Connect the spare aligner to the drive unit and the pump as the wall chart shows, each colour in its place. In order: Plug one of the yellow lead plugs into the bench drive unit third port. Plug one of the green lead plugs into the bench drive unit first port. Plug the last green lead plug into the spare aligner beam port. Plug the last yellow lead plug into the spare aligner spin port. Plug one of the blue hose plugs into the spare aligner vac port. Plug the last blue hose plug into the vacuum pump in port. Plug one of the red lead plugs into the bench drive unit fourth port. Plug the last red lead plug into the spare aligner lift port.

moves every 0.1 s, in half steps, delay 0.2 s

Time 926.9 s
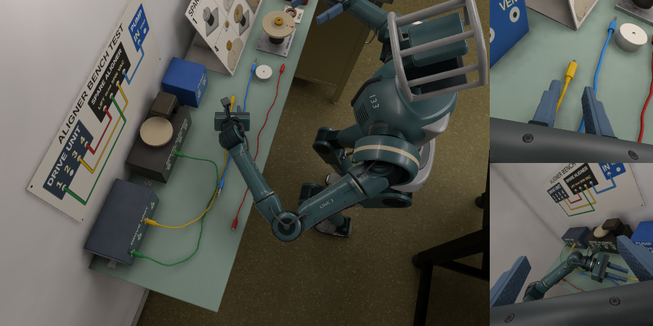C568 R541711443418513444453539579110e580764517 L491799419497560580600500503029e534780315

L498506522
L496512544500498500500
L496518556500496500500
L496524552
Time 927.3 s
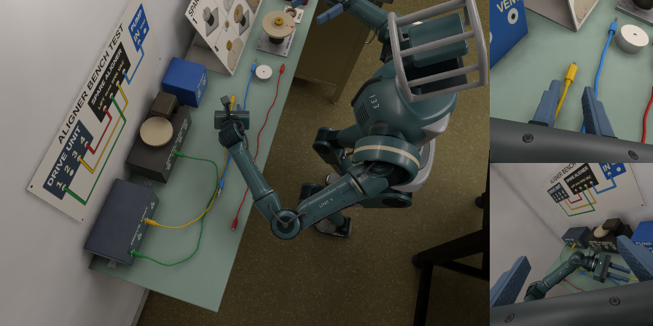C568 R541711442418513444453539579110e580764517 L491800422498560580600500503029e533780316

L498528536500498500500
L498528518
L500518508
L500506502
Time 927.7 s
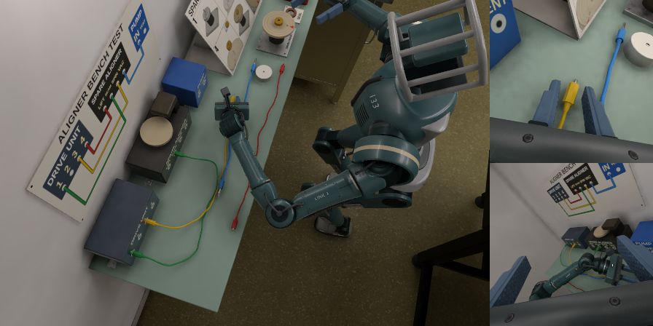C568 R541711443418513444453539579110e580764517 L490806432496560580600500505029e531783325

hold
L500500500500500500471
hold
hold
hold
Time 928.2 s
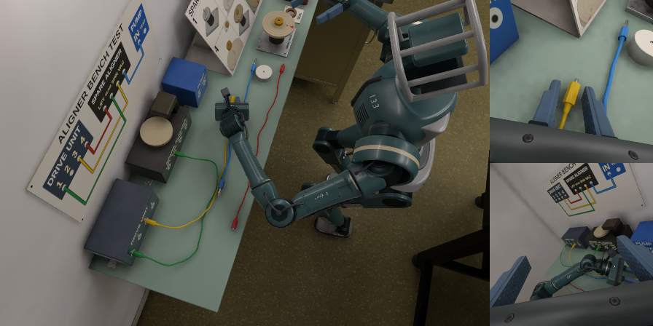C568 R541711443418513444453539579110e580764517 L490807432496560580600500505025e531784325

hold
hold
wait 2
L498480488500496502500
L494460474500492502500
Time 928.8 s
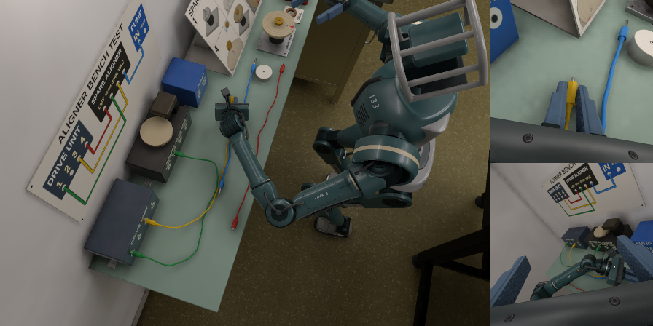C568 R541711443418513444453539579110e580764517 L490807432496560580600500505013e531784325

L482460460500480500500
L472476452500468498500
L468486450500464500500
L468492452500462500500
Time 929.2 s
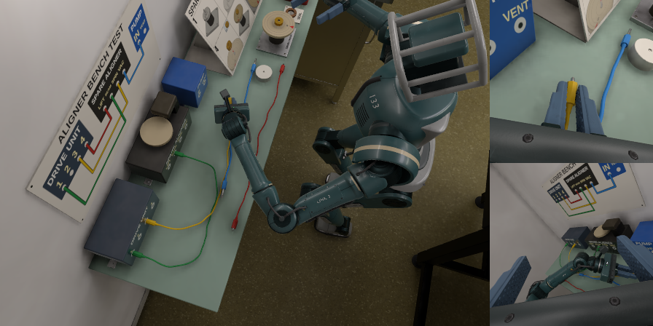C568 R541711443418513444453539579110e580764517 L487800426487560579599500516013e532781321

L468494454500462500500e514482466
L466496452500462500500
L466494450500462500500
L468496450500462500500
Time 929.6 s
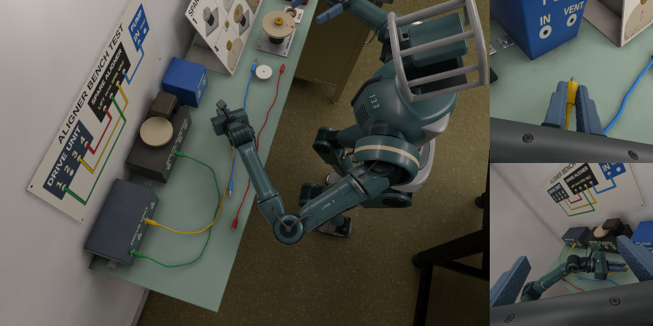C568 R541711443418513444453539579110e580764517 L480798415465560572590500543013e535777312

L468496450498460500500
L466496450498460500500
L466494450500462500500
L468494450500462500500
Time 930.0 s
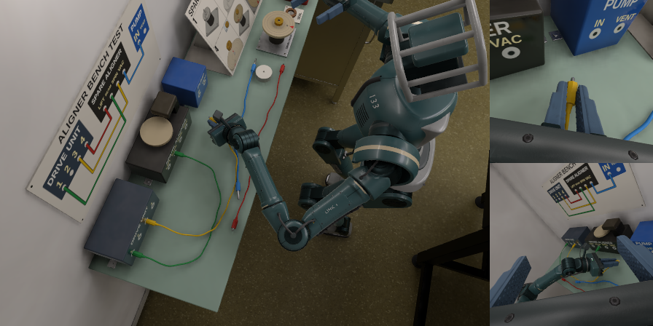C568 R541711443418513444453539579110e580764517 L473797404446560559574501567013e538776307

L470494450500462500500
L470494448500462500500
L470496448500462500500e500496498
L470496452500462500500
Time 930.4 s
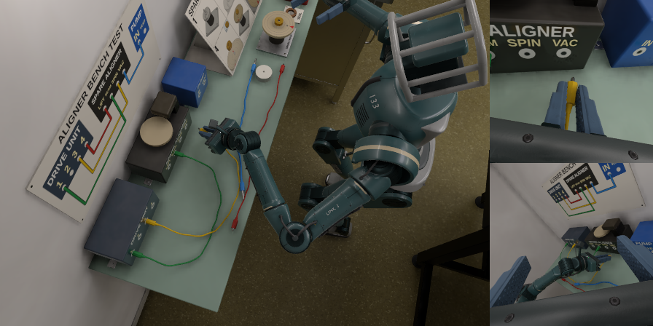C568 R541711443418513444453539579110e580764517 L467796393432560542552500585013e539776306

L468498466500472500500
L468502482500482500500
L480502492
hold
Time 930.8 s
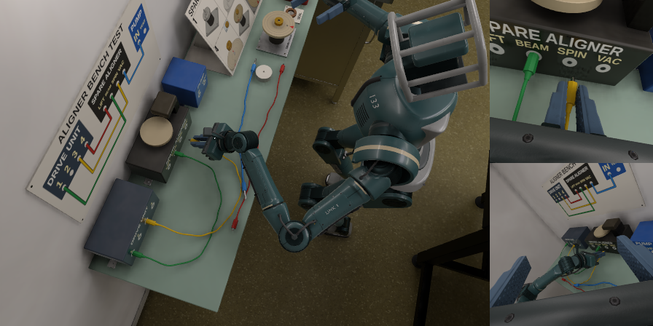C568 R541711443418513444453539579110e580764517 L460795384424560525531500595013e538776307

hold
hold
L498500500
L494500502
L492500504
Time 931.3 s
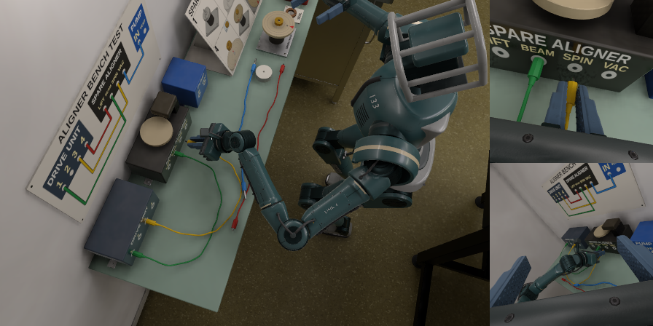C568 R541711443418513444453539579110e580764517 L458795384423560523529500596013e537776308

L490500504
L490500504
L490502504500498500500
L490502504
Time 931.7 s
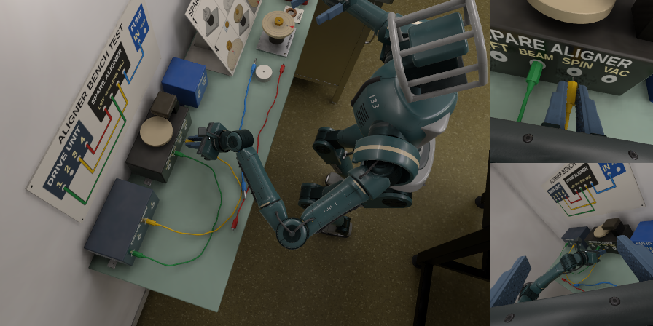C568 R541711443418513444453539579110e580764517 L456795384423560523529500596013e537776309

L490500504
L490498502
L490500504
L486498504
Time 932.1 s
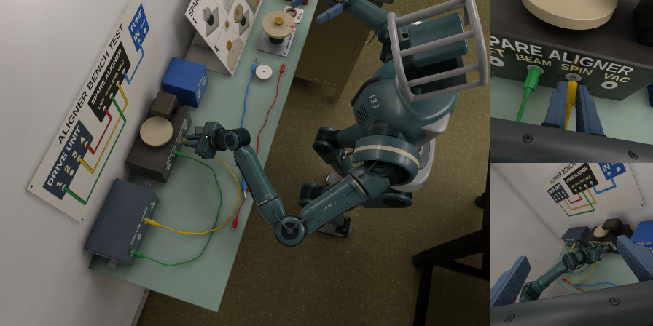C568 R541711443418513444453539579110e580764517 L454796385423560522528500596013e535777311

L484498504
L484498504
L480498504
L478498506
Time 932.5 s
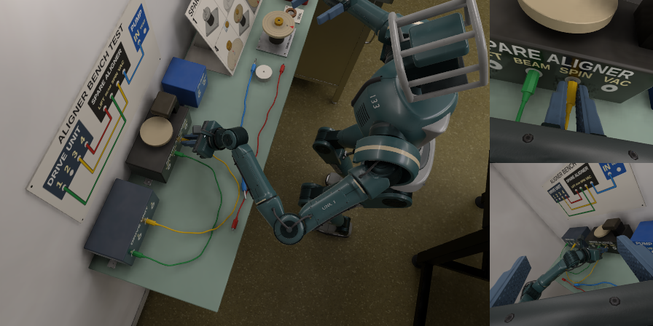C568 R542711442418513444453539579110e580764517 L453796385424561522528500596013e535777312

L484498504
hold
hold
L494498500
L504498498
